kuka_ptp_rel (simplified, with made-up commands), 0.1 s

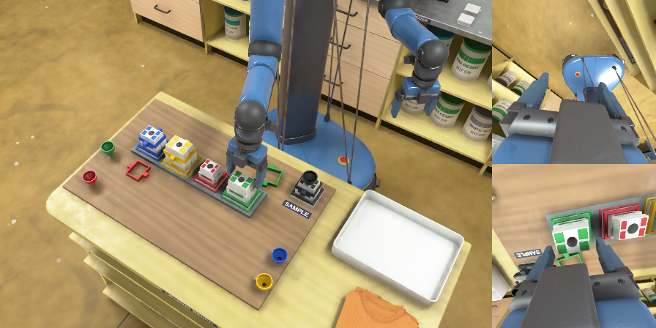R joints 24 0 108 -3 -102 24, 420 -376 99, 7 -8 -99, -74 -67 0, 81. L joints -10 -15 124 0 -109 -1, 330 172 107, 0 0 -100, -19 -98 0, 94. Torso joints 668. Base. Camera 1173 -580 1188, -58 16 -80, 27 96 0

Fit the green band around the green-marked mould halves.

R: PTP_REL {A1 -1.56, A2 -1.23, A3 1.40, A4 -0.44, A5 -1.52, A6 -0.16}
R: GRIP(88.4)
L: PTP_REL {A1 0.03, A2 -0.04, A3 0.05, A4 0.01, A5 0.00, A6 -0.03}
